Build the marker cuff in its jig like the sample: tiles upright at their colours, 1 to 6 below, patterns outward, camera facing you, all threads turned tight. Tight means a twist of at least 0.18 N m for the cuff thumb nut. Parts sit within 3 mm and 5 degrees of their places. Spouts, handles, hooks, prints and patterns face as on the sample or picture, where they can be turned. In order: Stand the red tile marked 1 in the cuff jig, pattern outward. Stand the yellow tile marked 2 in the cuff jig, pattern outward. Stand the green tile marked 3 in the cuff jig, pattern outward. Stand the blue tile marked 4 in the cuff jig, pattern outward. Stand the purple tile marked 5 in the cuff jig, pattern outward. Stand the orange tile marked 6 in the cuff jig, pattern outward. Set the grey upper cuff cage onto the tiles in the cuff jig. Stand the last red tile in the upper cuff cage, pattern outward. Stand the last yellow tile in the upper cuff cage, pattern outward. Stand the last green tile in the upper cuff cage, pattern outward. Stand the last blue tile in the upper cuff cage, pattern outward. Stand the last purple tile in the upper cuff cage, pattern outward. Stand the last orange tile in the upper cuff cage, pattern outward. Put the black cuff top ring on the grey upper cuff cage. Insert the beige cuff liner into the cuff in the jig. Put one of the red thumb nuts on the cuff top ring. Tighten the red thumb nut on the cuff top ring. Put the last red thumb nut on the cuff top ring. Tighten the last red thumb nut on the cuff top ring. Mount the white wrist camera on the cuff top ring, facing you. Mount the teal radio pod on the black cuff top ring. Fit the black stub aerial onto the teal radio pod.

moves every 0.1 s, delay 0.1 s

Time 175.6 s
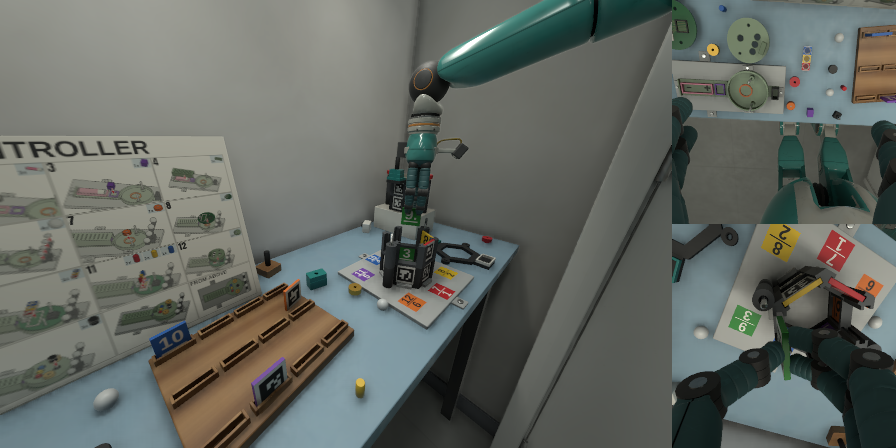C521 R540535370500600491469492405000t500493644i512509646m488509646e592456326 L418492263501600500574500568126t500575645i512426647m488426647e396431192 E458521

R501504501496499502500
R501505501
R500505500499500500500
R500505500
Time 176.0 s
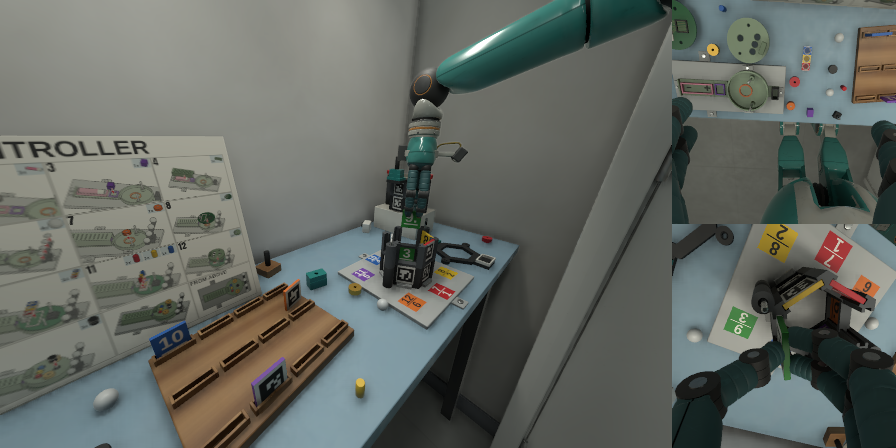C521 R541537371498599487470487405000t500493644i512509646m488509646e592457326 L418492263501600500574500568126t500575645i512426647m488426647e396431192 E458521

R500505500
R500505500
R500505500
R500505500
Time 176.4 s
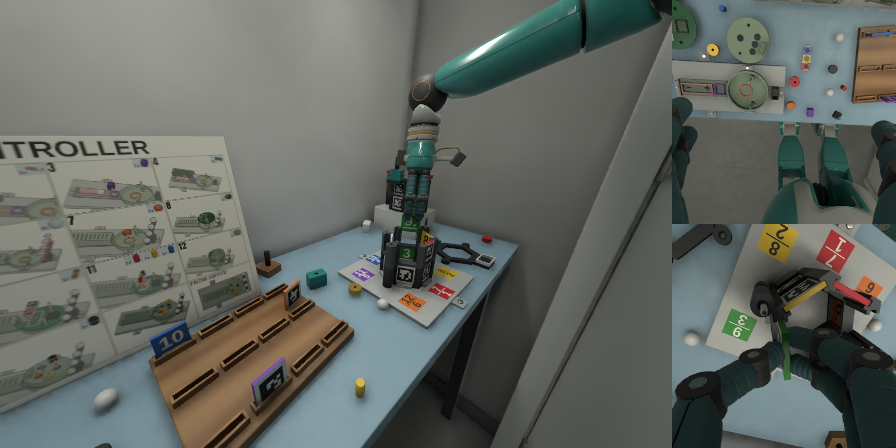C521 R541540370498599487470487405000t500493644i512509646m488509646e591458327 L418492263501600500574500568126t500575645i512426647m488426647e396431192 E458521

R501505500
R501505500
R500505500
R500505500
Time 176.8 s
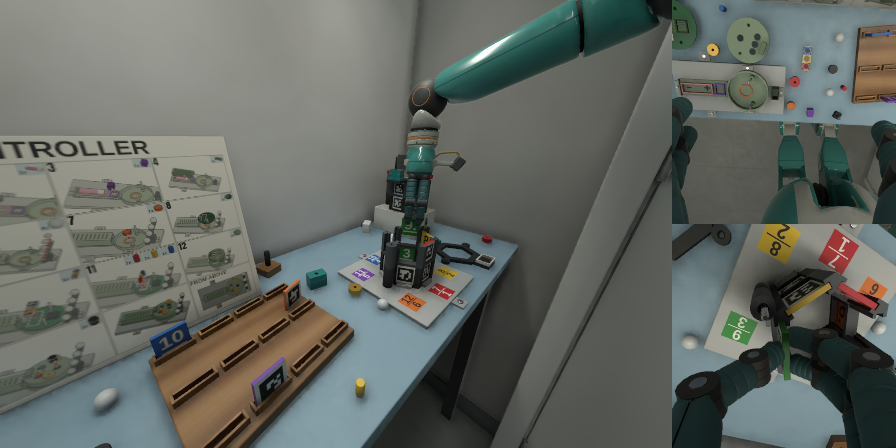C521 R541542371498599487470487405000t500493644i512509646m488509646e591458327 L418492263501600500574500568126t500575645i512426647m488426647e396431192 E458521

R500505500t500528482m500474485
R500506500
hold
R500502500
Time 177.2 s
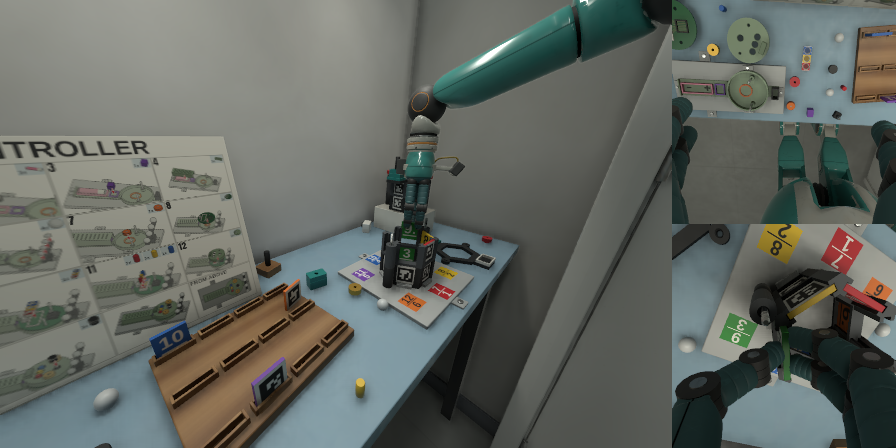C521 R541544370498599487470487405000t500493644i512509646m488509646e590459328 L418492263501600500574500568126t500575645i512426647m488426647e396431192 E458521

hold
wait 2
Rt500515493i500486494m500486494
Rt500501500i500499500m500499500
Rt500499500i500501500m500501500
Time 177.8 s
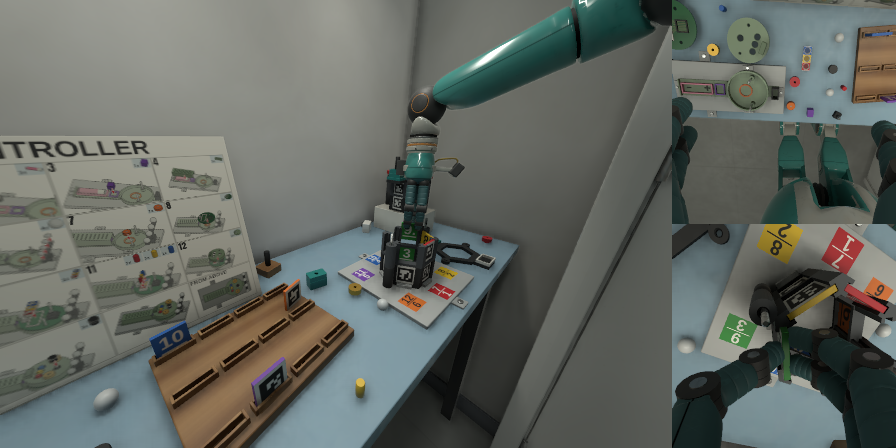C521 R541544370498599487470487405000t500493645i512509646m488509646e590460328 L418492263501600500574500568126t500575645i512426647m488426647e396431192 E458521

Rt500498499i500503500m500503500
Rt500497499i500503499m500503499
hold
Rt500498500
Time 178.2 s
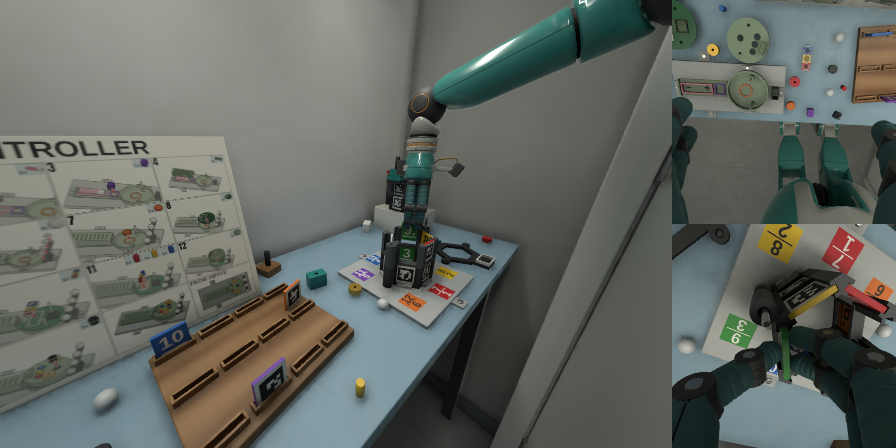C521 R541544371498599487470487405005t500489645i512512646m488512646e590460328 L418492263501600500574500568126t500575645i512426647m488426647e396431192 E458521

Rt500497501i500501501m500501501
Ri500501501m500501501
Ri500501501m500501501
Rt500498500m500501500
hold
Rt500499500
R499495499t500498500i500502500m500502500
R497486498500499500500
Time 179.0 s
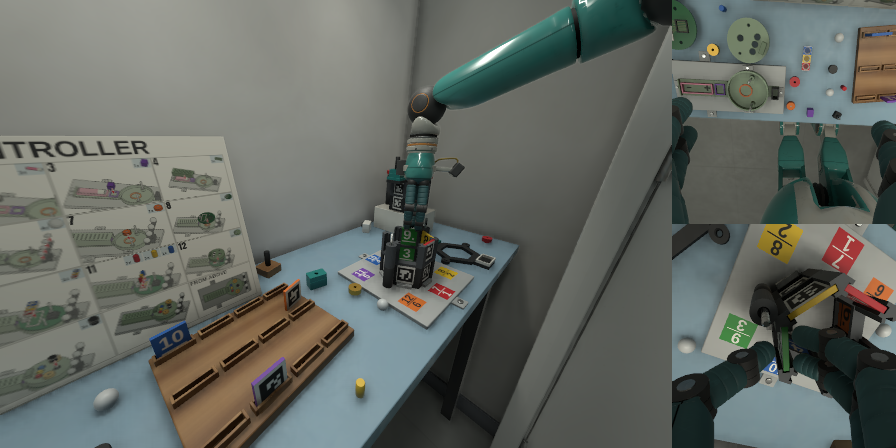C521 R541544371498599487470487405012t500485645i512514647m488514646e590460328 L418492263501600500574500568126t500575645i512426647m488426647e396431192 E458521

R489480493500496501500
R477479485501492501500
R466482479502488501500
R460487475502486501500
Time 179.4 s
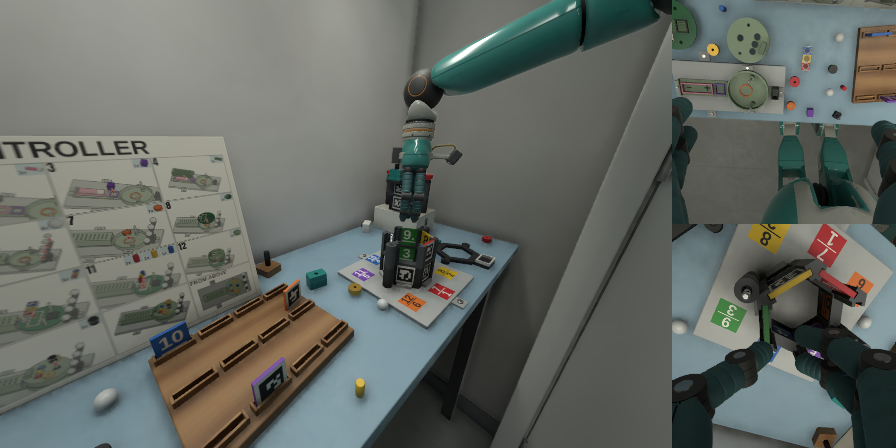C521 R535537367498599488476488404016t500483645i512516647m488516646e590457327 L418492263500600500574500568126t500575645i512426647m488426647e396431192 E458521

R458491473502486501500
R458493473502485501500e480499509
R458495473501485501500e476500510
R457497474501485501500e473503510
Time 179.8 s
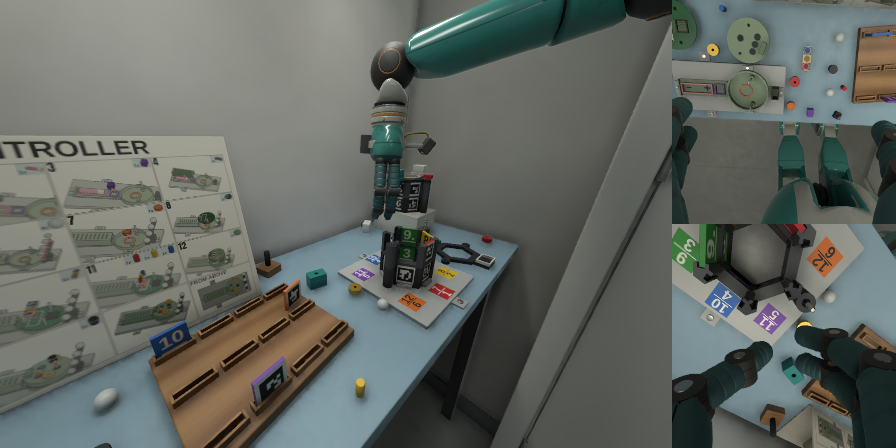C521 R517532356499600491498491400016t500483645i512516647m488516647e584457330 L418492263500600500574500568126t500575645i512426647m488426647e396431192 E458521

R457498474502485501500
R458499473502485501500
R458501473501485501500
R457499474502485501500
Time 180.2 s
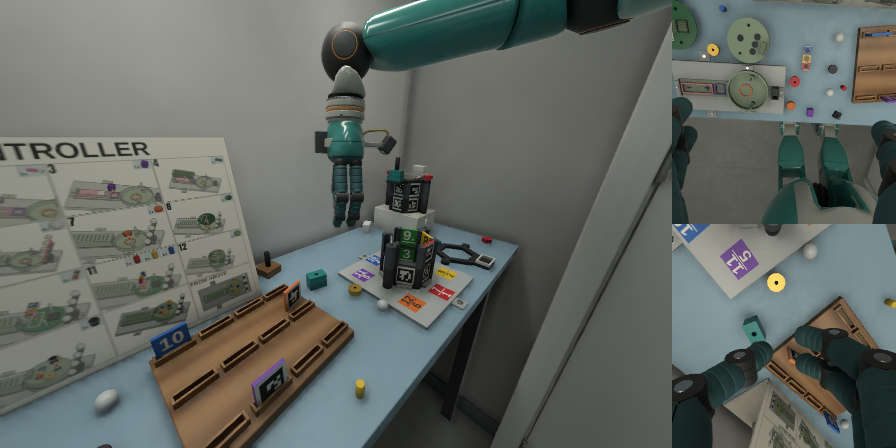C521 R498532344500600493522493403016t500483645i512516647m488516647e570460335 L418492263501600500574500568126t500575645i512426647m488426647e396431192 E458521

R457500473502486501500e460503505
R458501473502486500500e458503503
R458503474502485500500e456505500
R458505474502485501500e456506497
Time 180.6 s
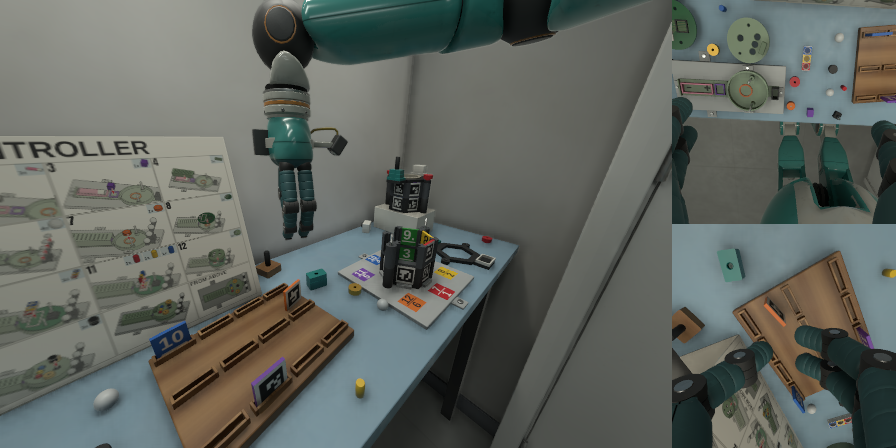C521 R479532332500600496543496410016t500483645i512516647m488516647e552461337 L418492263501600500574500568126t500575645i512426647m488426647e396431192 E458521

R458507474501485501500e455507494
R458510474501485500500
R459513475502486500500
R460517475502487500500
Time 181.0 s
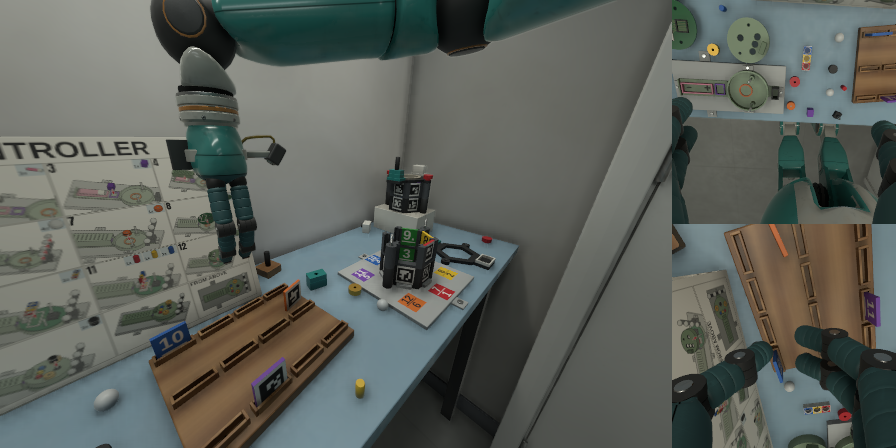C521 R460535321501600498563498422016t500483645i512516647m488516647e532465334 L418492263500600500574500568126t500575645i512426647m488426647e396431192 E458521

R465524478501488501500
R473531483501490501500
R483532490501494500500
R492526496e490512494
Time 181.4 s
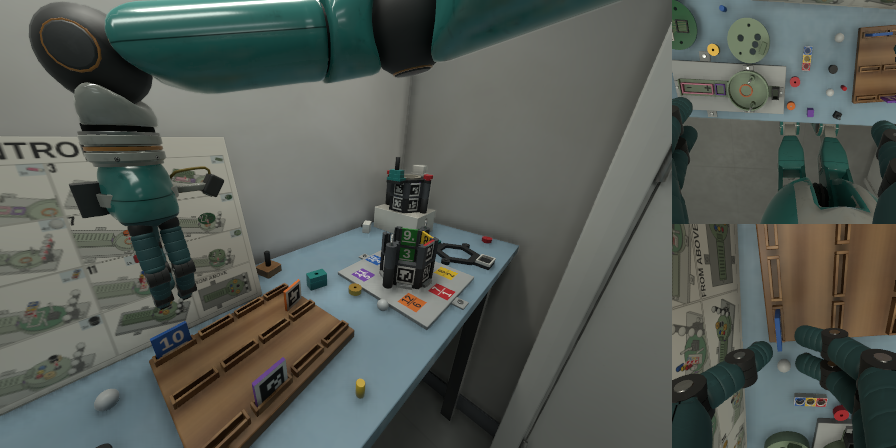C521 R445546311502600500576499435016t500483645i512516647m488516647e515472328 L418492263500600500574500568126t500575645i512426647m488426647e396431192 E458521

R498516499
R500507500500500501500
hold
hold
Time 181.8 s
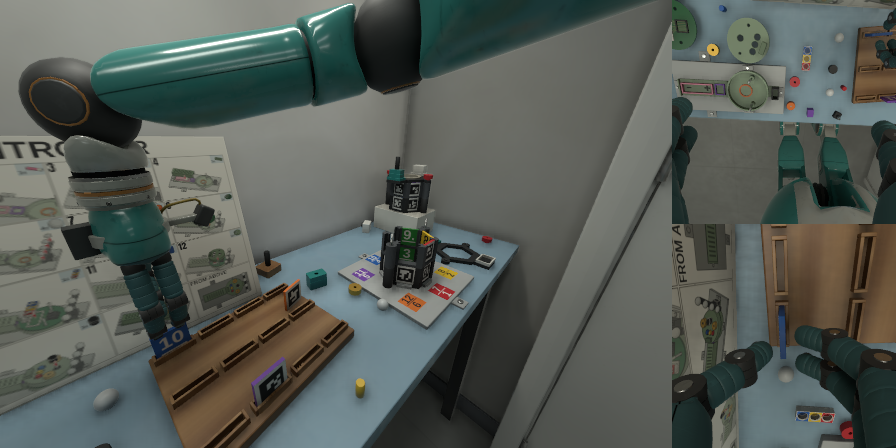C521 R443553310501600501577499437016t500483645i512516647m488516647e512476326 L418492263500600500574500568126t500575645i512426647m488426647e396431192 E458521

hold
R500505501500501500500
R500511501500502500500
R500513500
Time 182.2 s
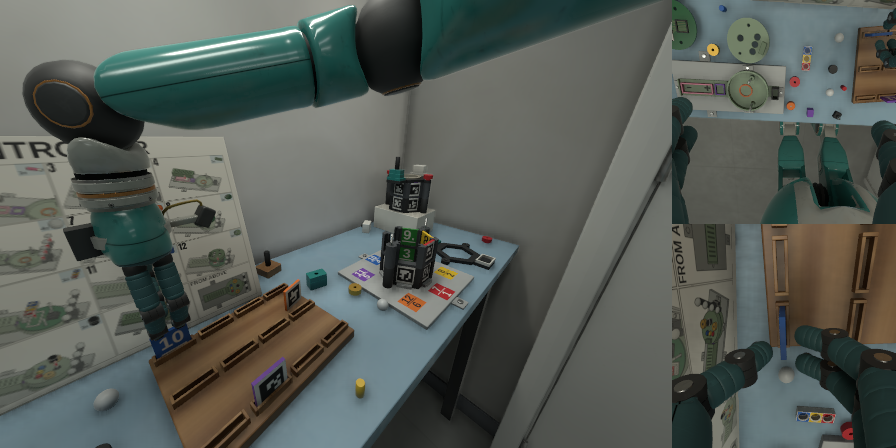C521 R443554310501600501577500436016t500483645i512516647m488516647e513477326 L418492263500600500574500568126t500575645i512426647m488426647e396431192 E458521

R500511500
R500506501
hold
R500500500
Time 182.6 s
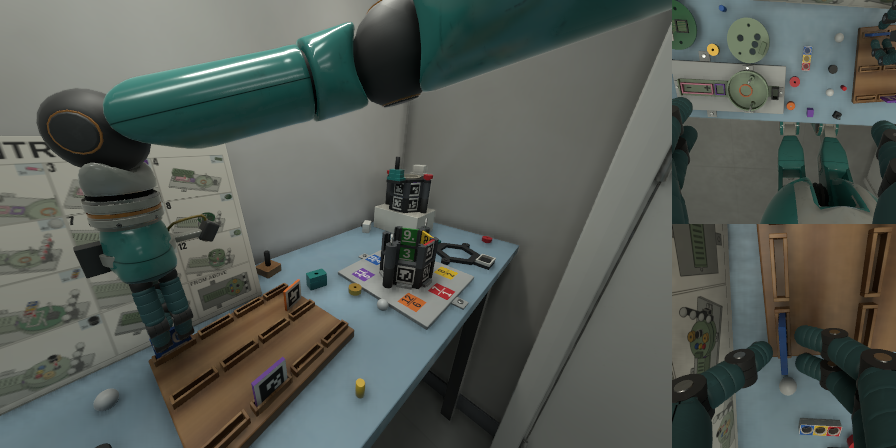C521 R443559310501600501576500435016t500483645i512516647m488516647e512479325 L418492263501600500574500568126t500575645i512426647m488426647e396431192 E458521

hold
Rt500504500i500496500m500496500
Rt500505500i500495500m500495500
Ri500495500m500495500
Rt500505500i500495500m500495500
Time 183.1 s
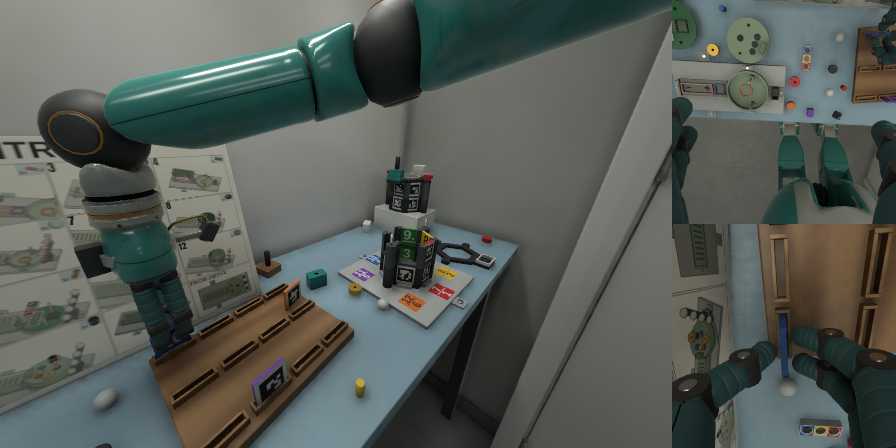C521 R443559310501600501576500435009t500487645i512513647m488513647e512479325 L418492263501600500574500568126t500575645i512426647m488426647e396431192 E458521

Rt500505500i500495500m500495500
Rt500505500i500495500m500495500
Rt500501499i500499499m500499499
Rt500513493i500490495m500490495
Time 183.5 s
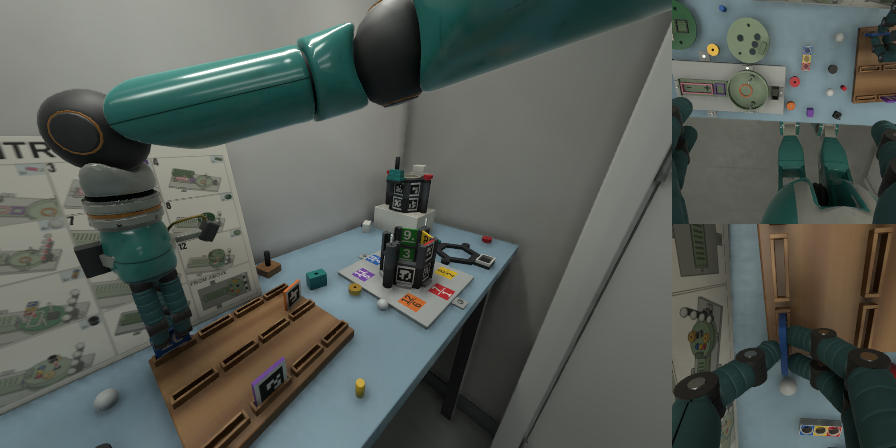C521 R443559310501600501576500435002t500490646i512509647m488509647e512479325 L418492263500600500574500568126t500575645i512426647m488426647e396431192 E458521

Rt500524486i500481490m500481490
Rt500531479i500475486m500475486
Rt500530480i500475486
hold
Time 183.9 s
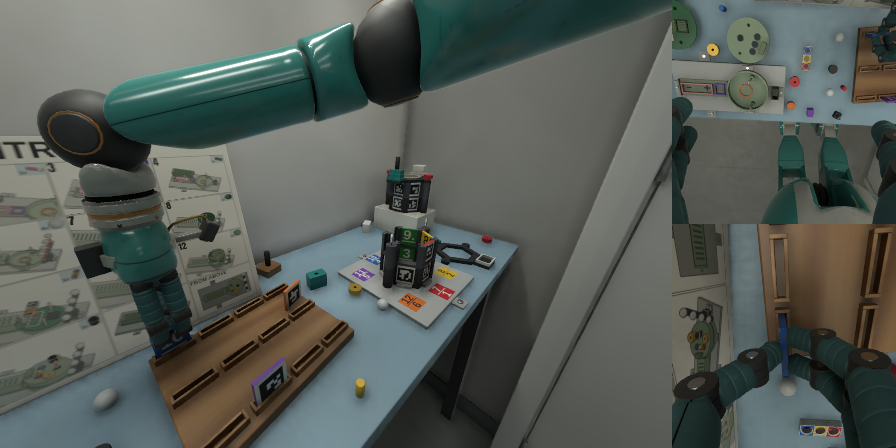C521 R443559310501600501576500435000t500492644i512508646m488508646e512479325 L418492263501600500574500568126t500575645i512426647m488426647e396431192 E458521

hold
R500490500m500475486
R501478501
R505466504
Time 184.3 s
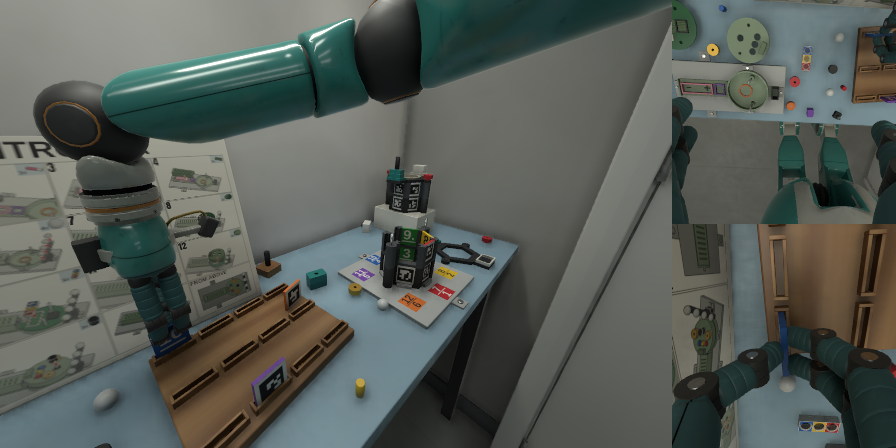C521 R443556310501600501576500435000t500492644i512508646m488508646e513479326 L418492263501600500574500568126t500575645i512426647m488426647e396431192 E458521

R512459507499501500500e515475509
R521460513e523474512
R529465519499501499500e531478514
R535473524e536483514
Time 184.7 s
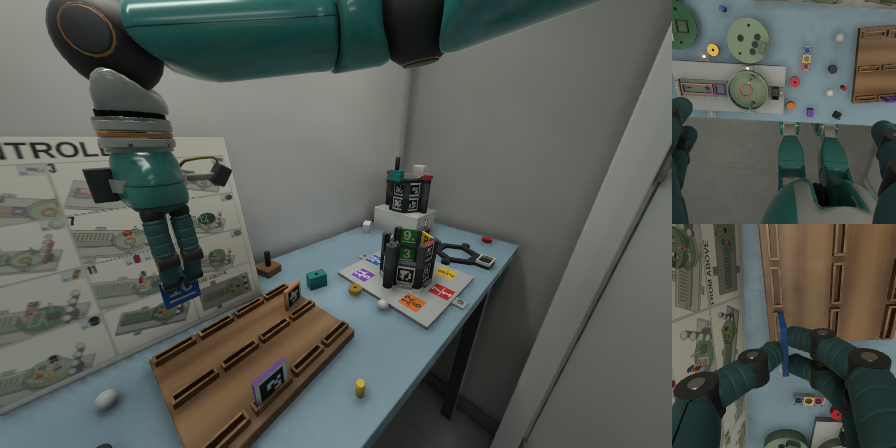C521 R450539315501600500575499434000t500492644i512508646m488508646e519469330 L418492263501600500574499568126t500575645i512426647m488426647e396431192 E458521

R538479527499501499500e540486512
R541484528499502499500
R542490527499502498500
R543494528498502498500
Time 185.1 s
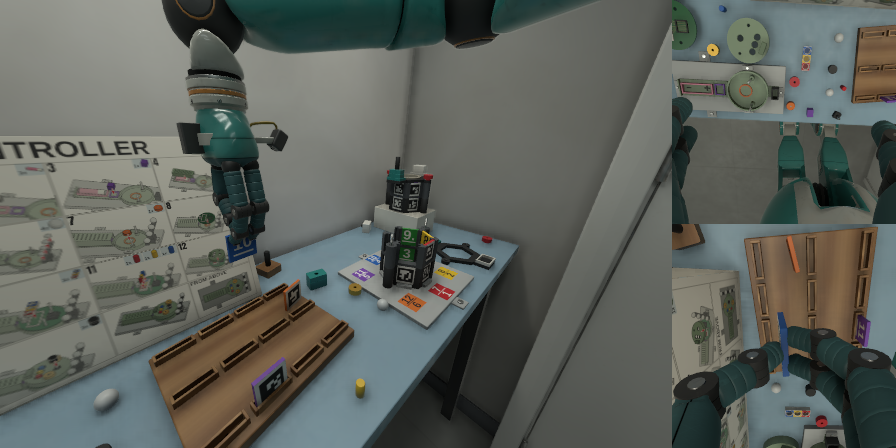C521 R467530327502600498574497432000t500492644i512508646m488508646e537462335 L418492263501600500574499568126t500575645i512426647m488426647e396431192 E458521

R542496529
R542498529499501498500e539493500
R543499529499502498500e536493498
R542500529499502498500e536495496
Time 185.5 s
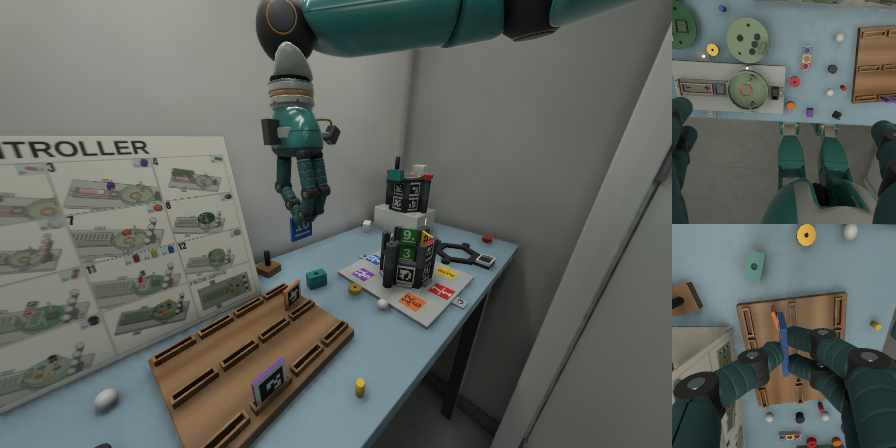C521 R486528339504600496572494431000t500492644i512508646m488508646e555460336 L418492263501600500574500568126t500575645i512426647m488426647e396431192 E458521

R542501529499502498500e533496495
R542501529
R543503529499502499500t500528482i500474486
R542502530499502499500
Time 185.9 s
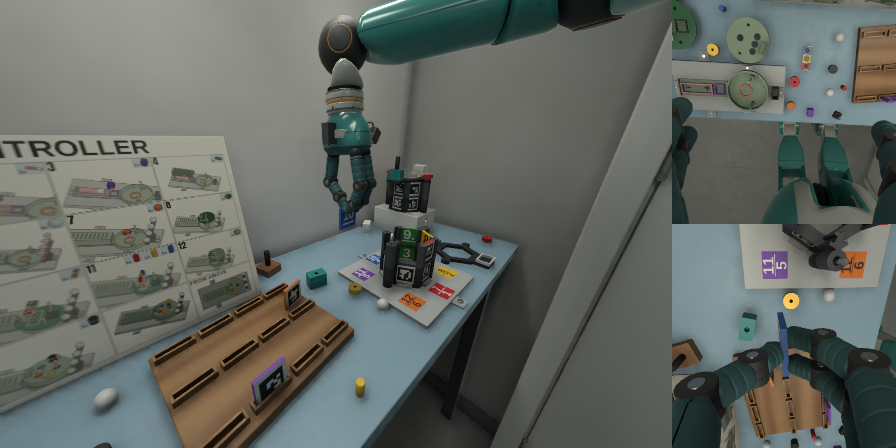C521 R505529352506600494570491429000t500492644i512508646m488508646e571458335 L418492263501600500574500568126t500575645i512426647m488426647e396431192 E458521

R542504529499502498500
R540506528
R536509526500501499500
R525512517500501499500
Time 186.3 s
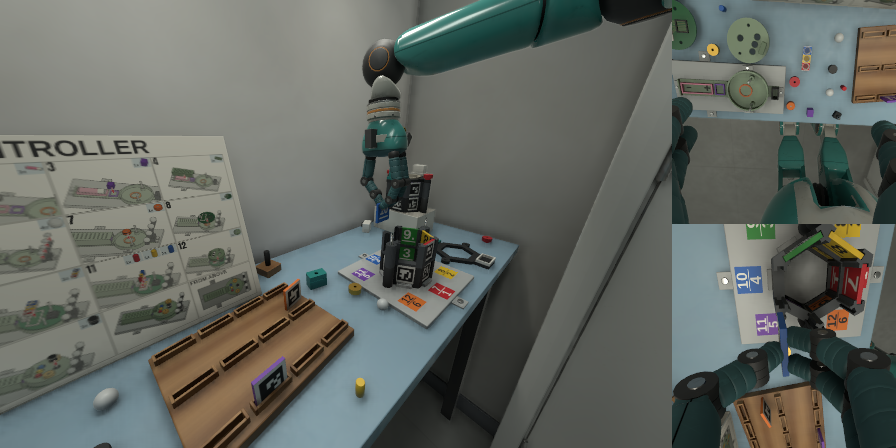C521 R524531365508599492568489427000t500492644i512508646m488508646e581458331 L418491263501600500574499568126t500575645i512426647m488426647e396431192 E458521

R512514508
R504509503
hold
R499500500
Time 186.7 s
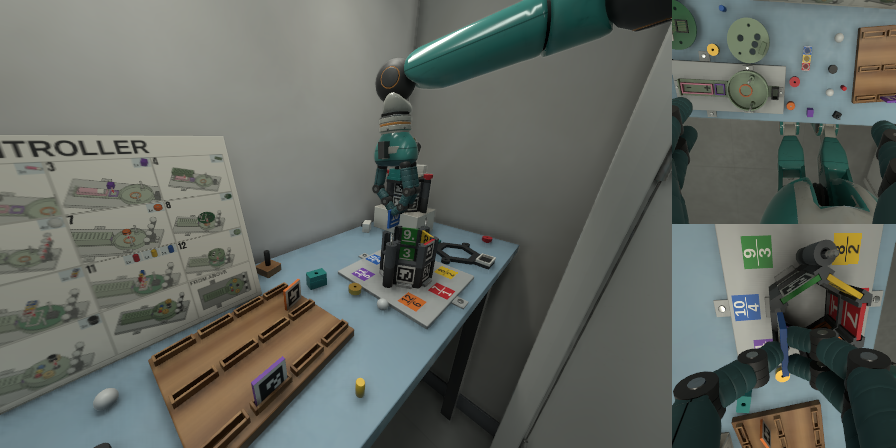C521 R529535368509599492567488427000t500492644i512508646m488508646e583459331 L418491263501600500574500568126t500575645i512426647m488426647e396431192 E458521

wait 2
R500500500
Re499496500
R500502499502502501500
R500504499503503502500
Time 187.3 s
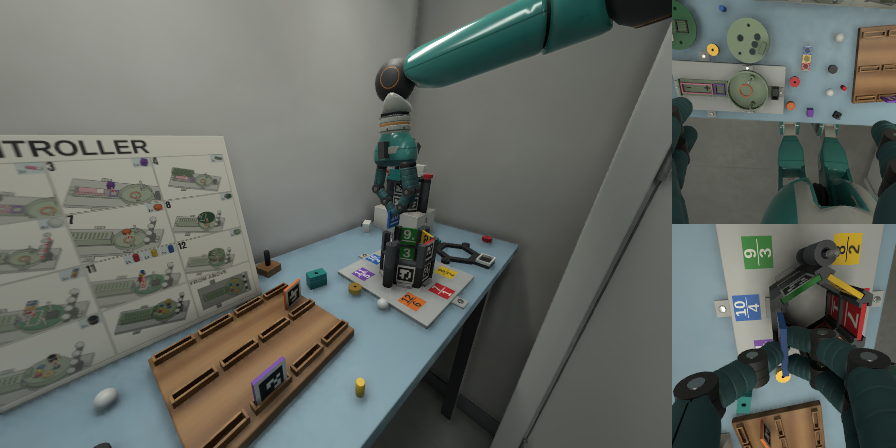C521 R529535368508599493567489427000t500492644i512508646m488508646e583459331 L418491263501600500574500568126t500575645i512426647m488426647e396431192 E458521

R502505500
R501505500501500500500
R500506500501500500500
R500506500
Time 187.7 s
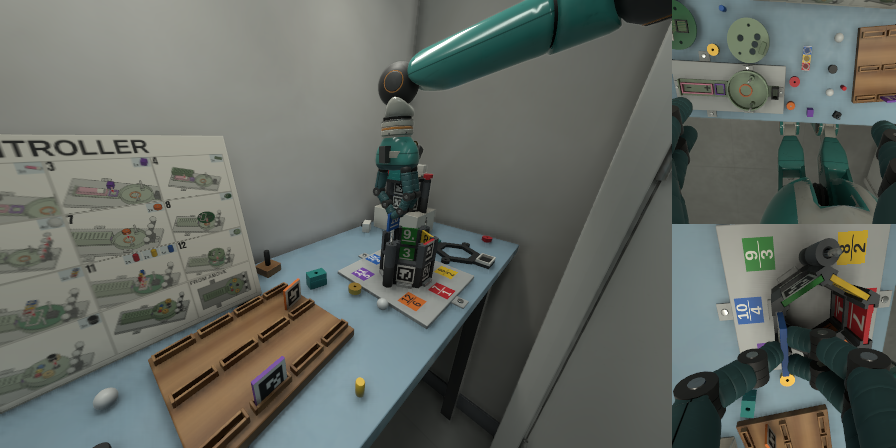C521 R529537368507600495566492425000t500492644i512508646m488508646e585458330 L418491263500600500574500568126t500575645i512426647m488426647e396431192 E458521

R500505500
R500505500
R500505500
R500505500
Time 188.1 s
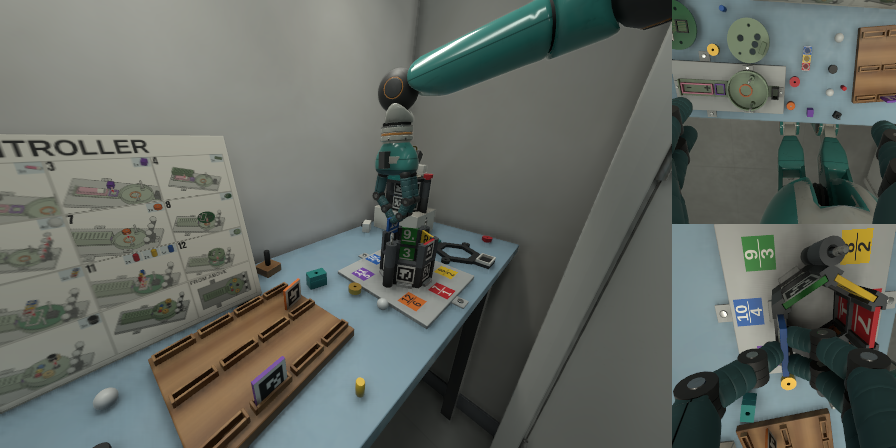C521 R529540368507600496566492425000t500492644i512508646m488508646e584459330 L418491263501600500574500568126t500575645i512426647m488426647e396431192 E458521

R500505500
R500505500
R500504500
R500505500
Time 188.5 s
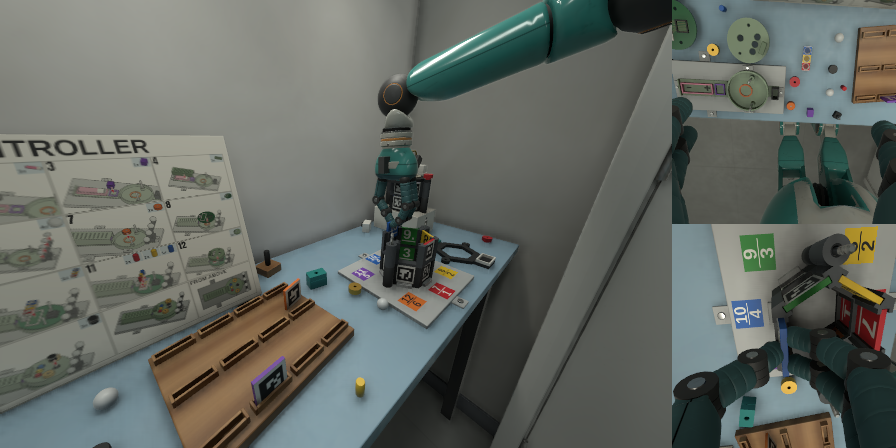C521 R529542368507600496566492425000t500492644i512508646m488508646e584460331 L418491263501600500574500568126t500575645i512426647m488426647e396431192 E458521

R500505500
R500505500
hold
hold
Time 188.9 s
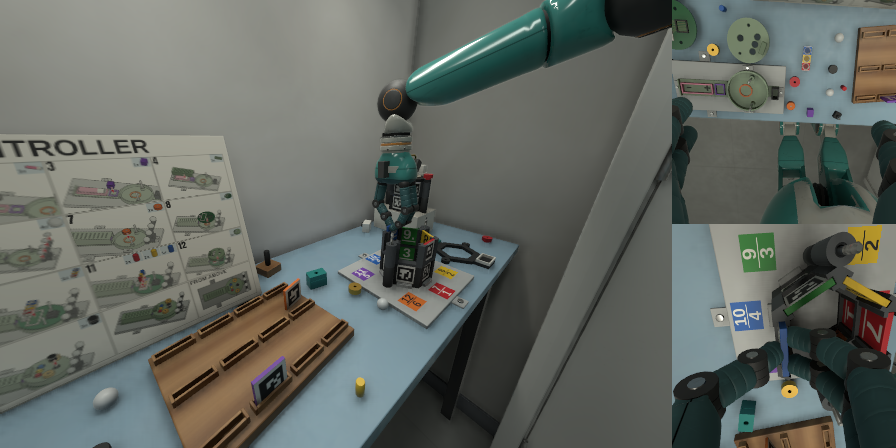C521 R529544368507600496566492425000t500492644i512508646m488508646e584461331 L418491263501600500574500568126t500575645i512426647m488426647e396431192 E458521

R500500500
hold
Rt500522488i500480490m500480490
Rt500508496i500493497m500493497
Rt500499500i500501500m500501500
Rt500498500i500502500m500502500
Rt500497500i500503500m500503500
Rt500497500i500504500m500504500
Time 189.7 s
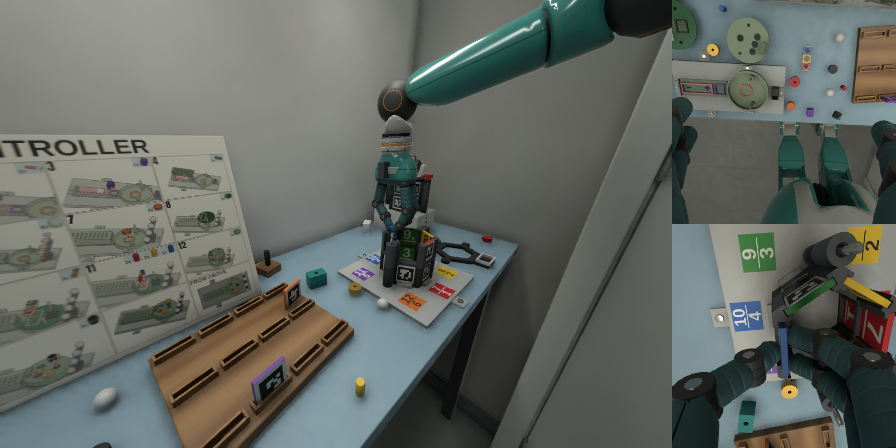C521 R529544368507600496566492425004t500489645i512510647m488510646e584461331 L418491263501600500574500568126t500575645i512426647m488426647e396431192 E458521

Rt500494500i500505500m500505500
hold
Rt500497501i500503500m500503500
hold
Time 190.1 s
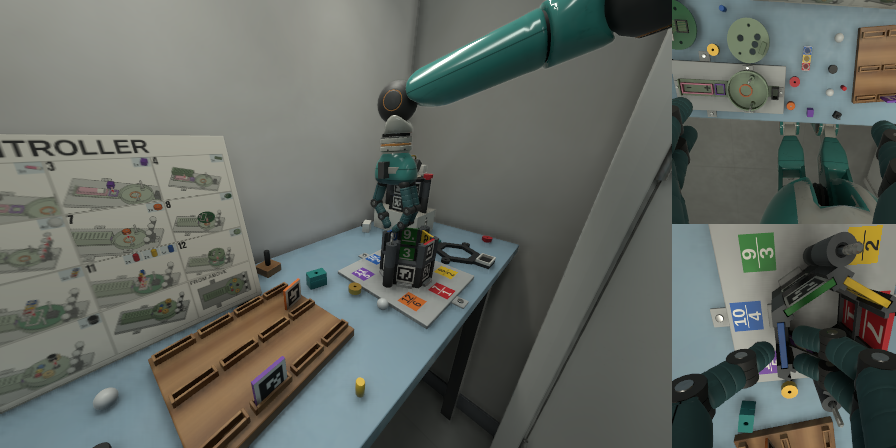C521 R529544368507600496566492425014t500484645i512515647m488515646e584461331 L418491263501600500574500568126t500575645i512426647m488426647e396431192 E458521

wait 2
R499490498t500499500
R496480494
R488476482500499500500
R479478469500498501500
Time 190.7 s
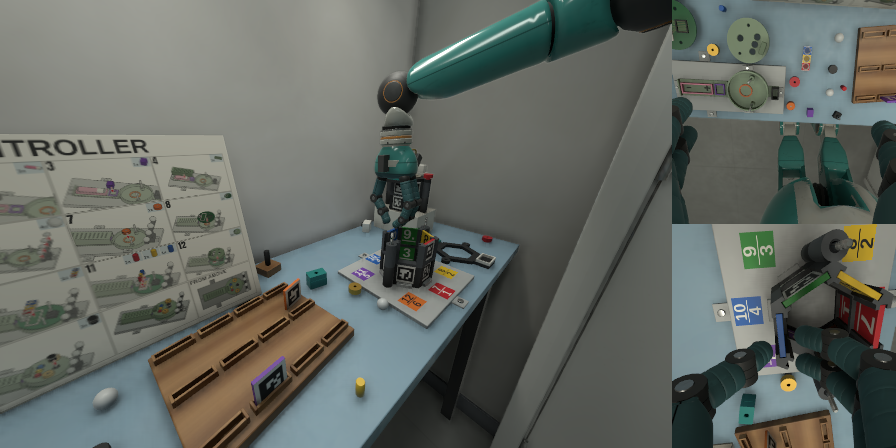C521 R528540367507600496566492425016t500483646i512516647m488516646e585459330 L418491263501600500574500568126t500575645i512426647m488426647e396431192 E458521

R474483461500498501500
R472489457500498501500
R470494455500497501500e487496504
R469496455501497501500
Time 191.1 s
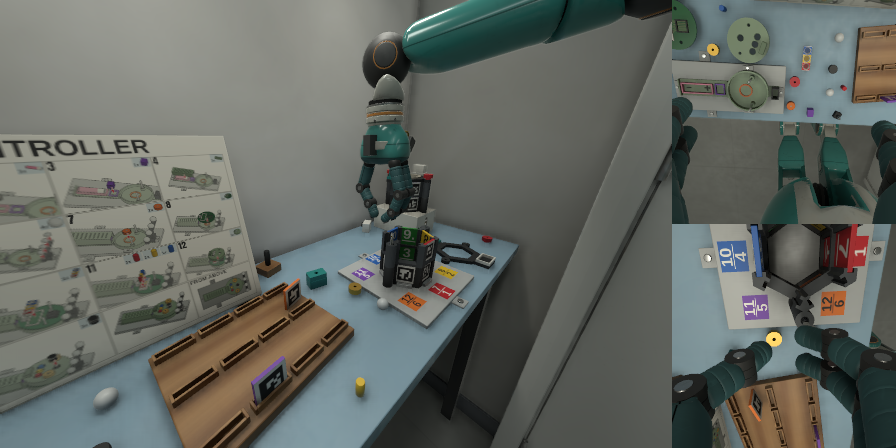C521 R517532351505600497568494427016t500482646i512516647m488516646e584457330 L418491263501600500574500568126t500575645i512426647m488426647e396431192 E458521

R470497456501498501500
R471501456500498500500
R470501457500497501500
R470503456500497501500
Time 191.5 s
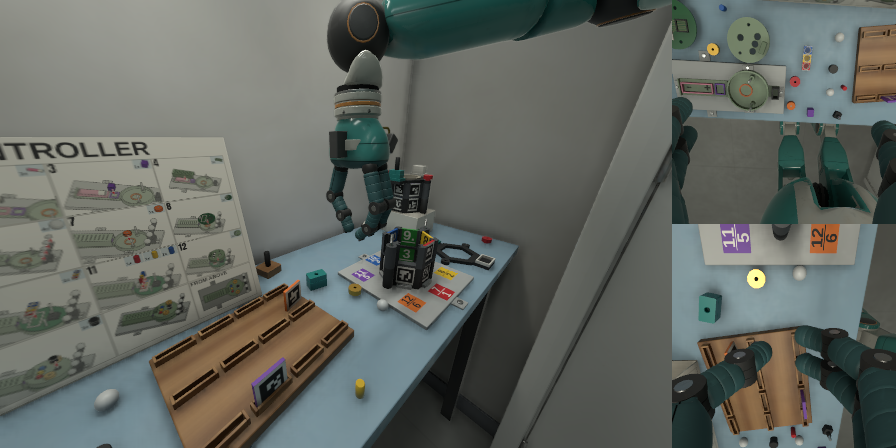C521 R504532331504600499571496430016t500482646i512516647m488516646e575458333 L418492263501600500574500568126t500575645i512426647m488426647e396431192 E458521

R470506456500498501500e462506508
R470509457500498501500e458507506
R472515459500498501500e456512504
R473521462501498501500e456517501
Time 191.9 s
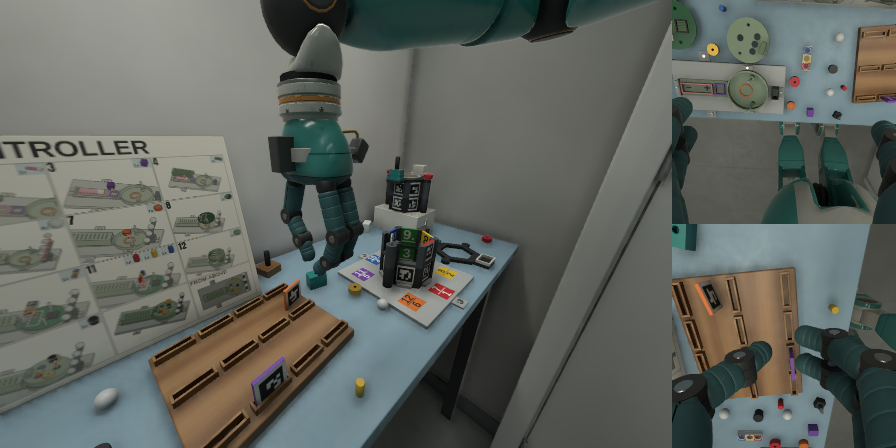C521 R490534312503600500574498432016t500482646i512516647m488516646e558461337 L418492263501600500574500568126t500575645i512426647m488426647e396431192 E458521

R478531468500498501500e461523499
R484535477
R492533488
R497524496
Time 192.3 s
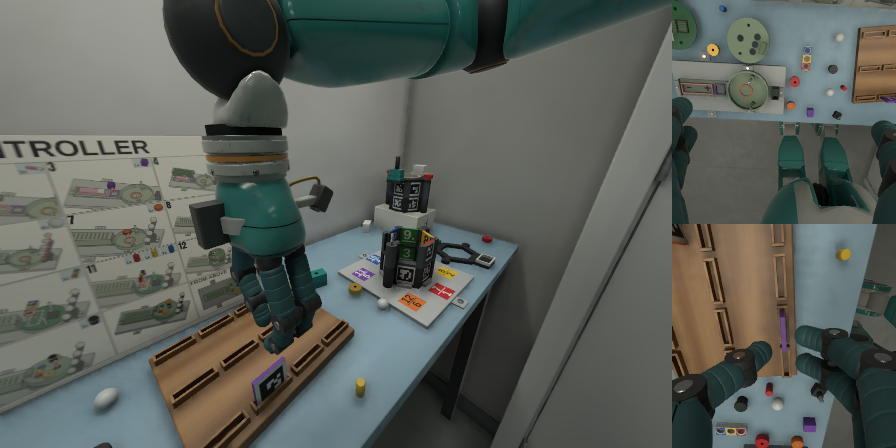C521 R480546298502600500575499434016t500482646i512516647m488516646e541470336 L418491263501600500574500568126t500575645i512426647m488426647e396431192 E458521

R499513500
hold
hold
hold
R500505500500499500500
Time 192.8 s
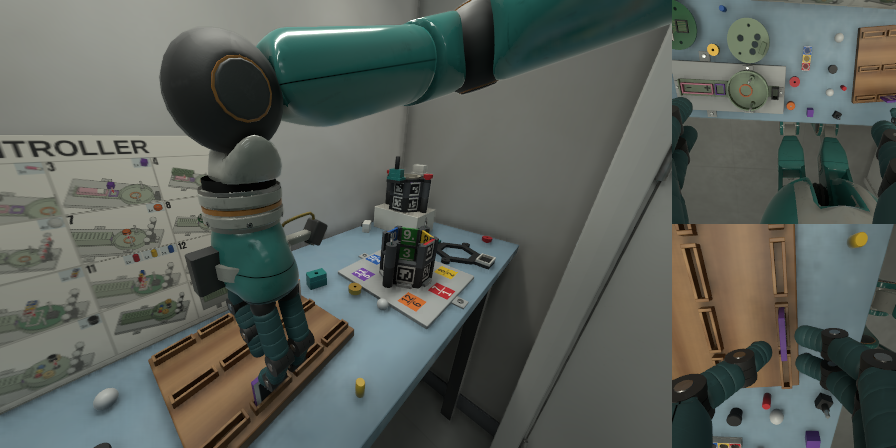C521 R479553297501600500575499434016t500482646i512516647m488516646e539474336 L418491263500600500574500568126t500575645i512426647m488426647e396431192 E458521

R499510500500499501500
R499512500
R500511500
R500506500
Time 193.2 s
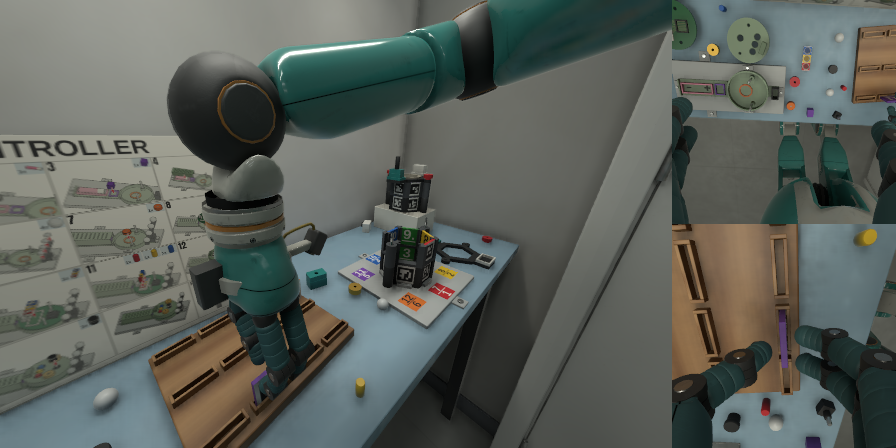C521 R479557297500600500576500435016t500482646i512516647m488516646e539477336 L418491263501600500574500568126t500575645i512426647m488426647e396431192 E458521

hold
hold
Rt500505500i500496500m500496500
Ri500495500m500495500
Rt500505500i500495500
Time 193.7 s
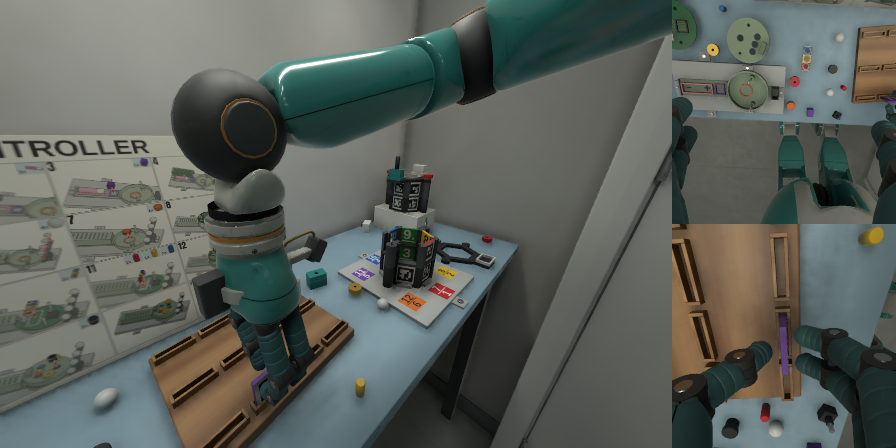C521 R479558297500600500576500435015t500483646i512515647m488515646e539478336 L418491263501600500574500568126t500575645i512426647m488426647e396431192 E458521

Rt500505500i500495500m500495500
Rt500505500i500495500m500495500
Rt500505500i500495500m500495500
Rt500502499i500499499m500499499
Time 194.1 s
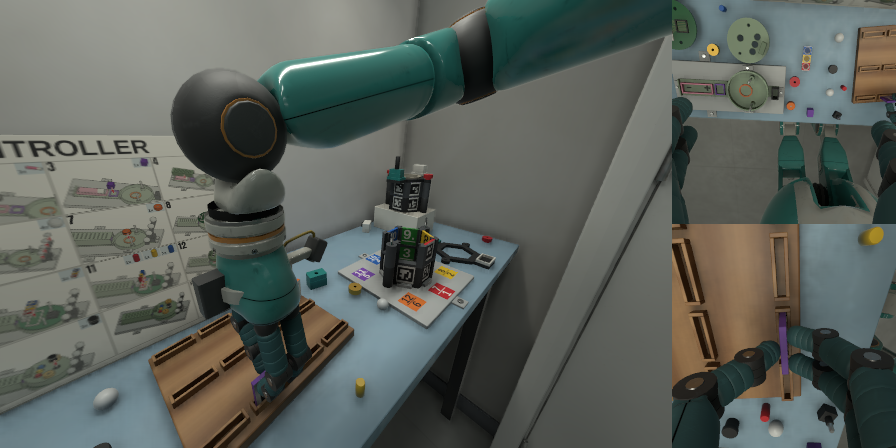C521 R479558297500600500576500435003t500489646i512510647m488510647e539477336 L418491263501600500574500568126t500575645i512426647m488426647e396431192 E458521

Rt500513493i500490495m500490495
Rt500525485i500481490m500481490
Rt500532478i500474485m500475486
hold
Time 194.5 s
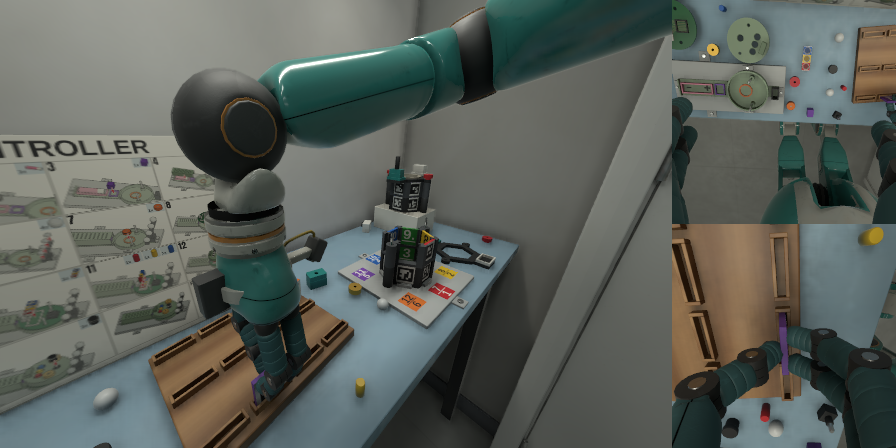C521 R479558297500600500576500435000t500492645i512508646m488508646e539477336 L418491263501600500574500568126t500575645i512426647m488426647e396431192 E458521

Rt500530480
hold
hold
R500490500
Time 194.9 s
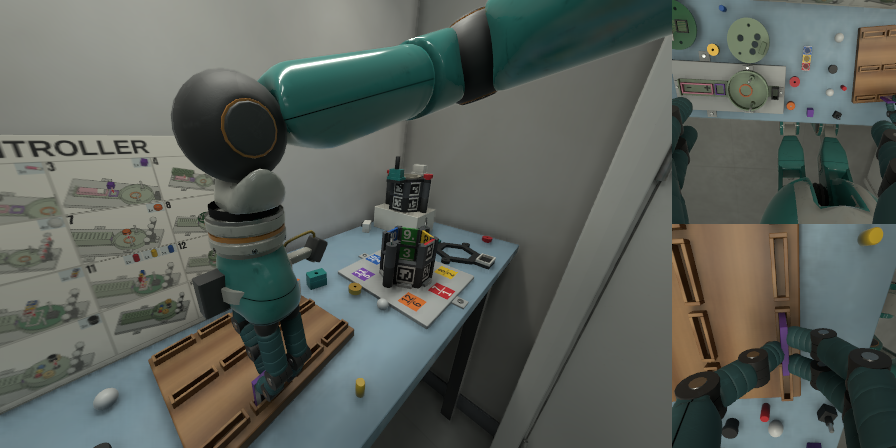C521 R479558297500600500576500435000t500493644i512508646m488508646e539477336 L418491263501600500574500568126t500575645i512426647m488426647e396431192 E458521

R500479500
R502467502500502500500
R505458505500505500500
R508453510500510500500
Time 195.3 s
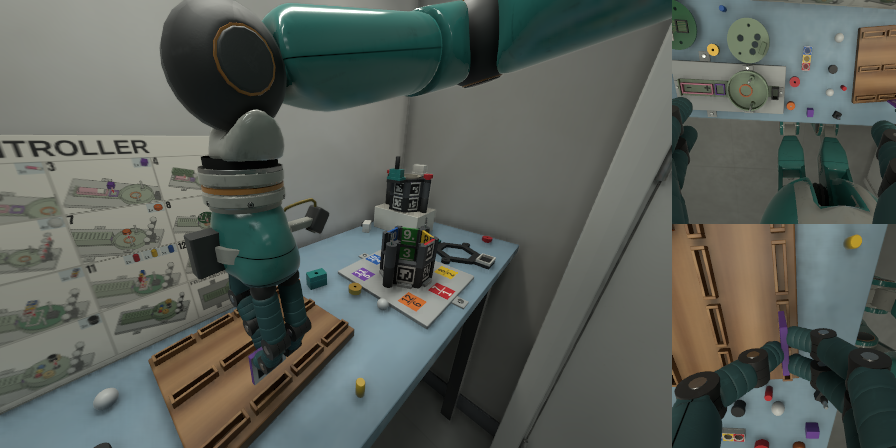C521 R480547297500600500575500433000t500493644i512508646m488508646e540472336 L418491263501600500574500568126t500575645i512426647m488426647e396431192 E458521

R512454515500516500500
R517459521499523500500
R521465527499528500500e539475497
R525472533499534501500e543478494
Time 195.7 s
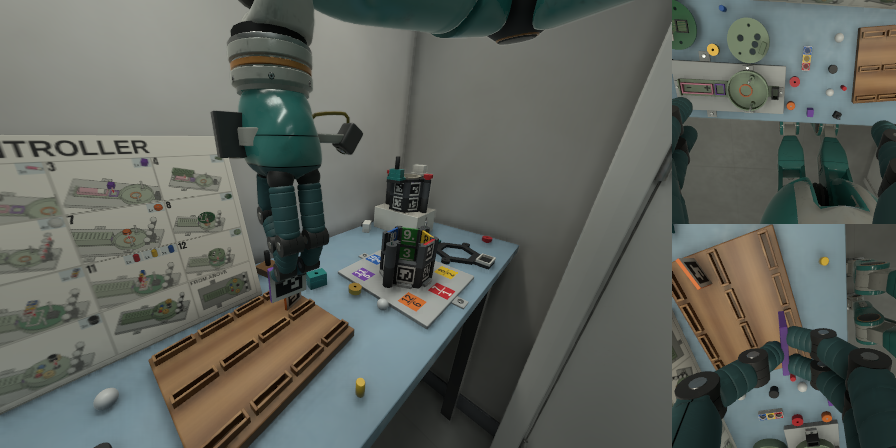C521 R486528305499600500552500415000t500493644i512508646m488508646e551461337 L418491263501600500574499568126t500575645i512426647m488426647e396431192 E458521

R528480537499538501500e546484492
R529489539499540500500e543490491
R529492540499542501500
R530497540498542501500
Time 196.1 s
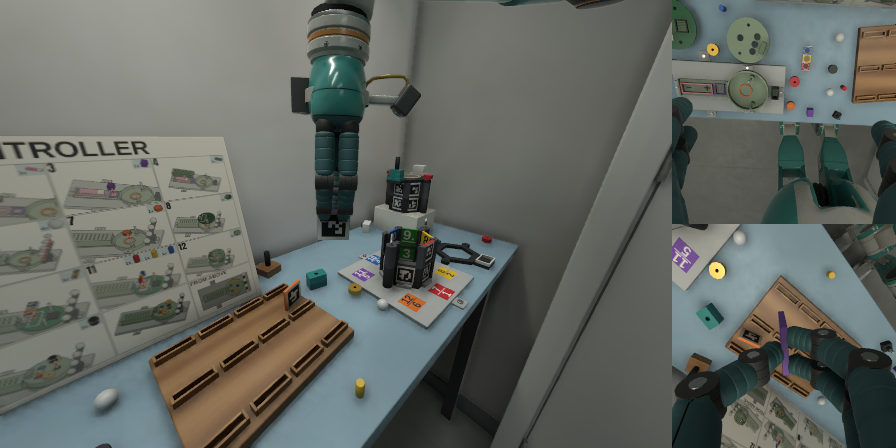C521 R498520322497600500496500400000t500493644i512508646m488508646e571453333 L418492263501600500574500568126t500575645i512426647m488426647e396431192 E458521

R531500541498542501500
R531502541498542500500
R530505541498542500500
R529509541498542501500
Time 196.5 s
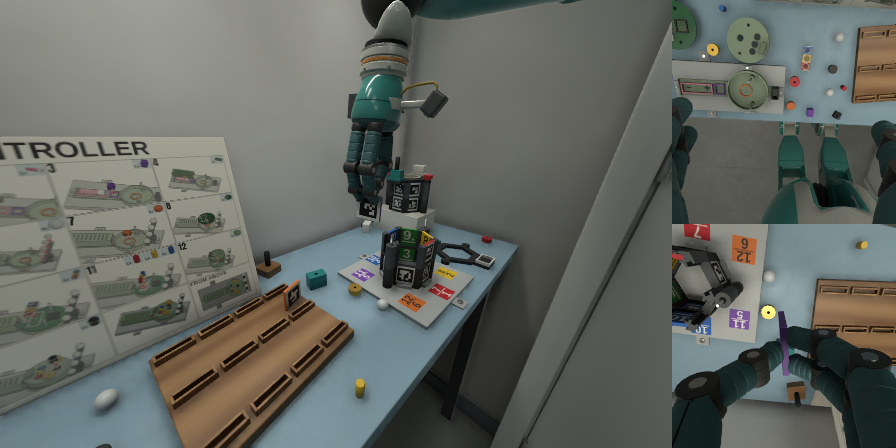C521 R512520340496600499436496423000t500493644i512508646m488508646e586452328 L418492263501600500574499568126t500575645i512426647m488426647e396431192 E458521

R528514539498540501500
R525521533498534501500
R519527526498527501500
R511526515499516500500
